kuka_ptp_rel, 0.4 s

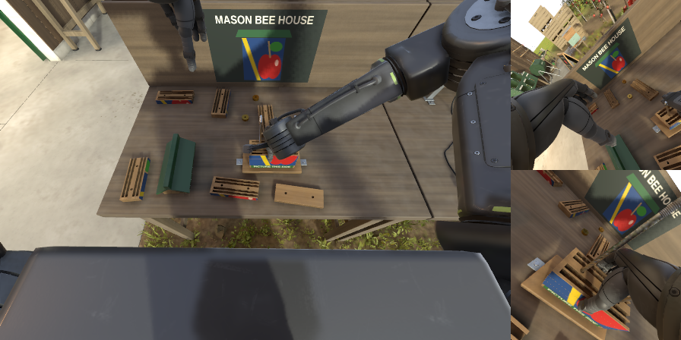R joints 107 18 -131 121 44 -64 120, 455 -39 81, 0 0 -100, 100 3 0, 58, tips 13 2 105, 17 73 105, 3 73 105, -10 73 102, -23 72 91. L joints 145 39 -115 120 96 -71 76, 455 107 381, 0 0 -100, -100 2 0, 73, tips 13 4 105, 18 -82 106, 4 -82 106, -11 -82 102, -23 -82 89. Torso joints 713. Base. Camera 118 1 564, 47 0 -88, 1 -100 0

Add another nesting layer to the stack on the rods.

R: GRIP(74.3)
R: SET_thumb({thumb_x -0.1, thumb_y -5.1, thumb_z 0.0})
R: SET_index({index_x 0.0, index_y 9.8, index_z 0.0})
R: SET_middle({middle_x 0.0, middle_y 7.2, middle_z 0.0})
R: SET_ring({ring_x 0.0, ring_y 8.3, ring_z 0.0})
R: SET_little({little_x 0.0, little_y 8.4, little_z -2.2})
L: GRIP(73.4)
